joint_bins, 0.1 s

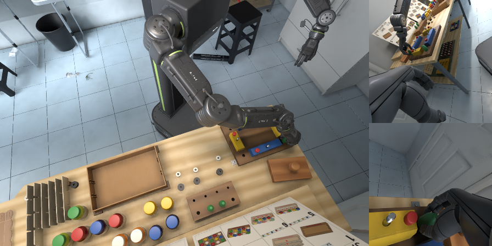R joints 69 15 -96 66 45 -44 54, 631 -18 9, 0 1 -100, 96 28 0, 17, tips 13 24 104, 20 53 105, 5 53 105, -8 35 47, -18 35 43. L joints 87 74 -112 86 132 -54 -86, 459 381 75, 0 1 -100, -25 97 1, 50, tips 13 -8 105, 20 -71 105, 5 -70 106, -8 -34 55, -18 -33 50. Torso joints 676. Base. Camera 497 -561 845, -29 33 -90, 76 65 -1

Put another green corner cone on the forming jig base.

127 127 128 127 128 129 128 6 128 128 128 128 128 128 128 128 128 128 128 128 128 128 128 128 128 128 128 128 128 128 160 128 128 128 128 128 128 128 128 128 128 128 128 128 128 128 128 128 128 128
